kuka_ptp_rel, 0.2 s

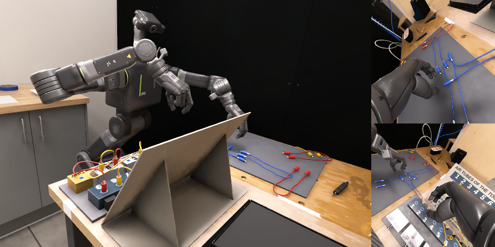R joints 96 75 -65 118 93 -75 40, 431 -268 1089, -4 25 -97, 98 18 0, 27, tips 15 26 124, 24 68 126, 6 68 125, -10 40 66, -22 39 59. L joints 88 21 -82 89 53 -76 59, 574 15 941, 0 0 -100, -98 19 0, 28, tips 15 -25 125, 24 -68 126, 6 -69 125, -10 -40 66, -21 -39 60. Torso joints 262. Base. Camera 817 -947 1292, -44 84 -32, 87 48 8

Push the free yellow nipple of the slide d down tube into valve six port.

R: PTP_REL {A1 0.53, A2 -0.16, A3 0.32, A4 -0.18, A5 0.32, A6 -0.57, A7 0.03}
L: PTP_REL {A1 -1.12, A2 -0.16, A3 0.02, A4 -2.14, A5 3.73, A6 3.77, A7 -2.88}
L: GRIP(21.3)
L: SET_thumb({thumb_x -0.2, thumb_y -5.7, thumb_z -0.9})
L: SET_index({index_x -0.2, index_y 2.7, index_z -1.0})
L: SET_middle({middle_x -0.1, middle_y 1.2, middle_z -0.6})
L: SET_ring({ring_x 0.0, ring_y 0.0, ring_z -1.0})
SET_torso({t1 -3.5})
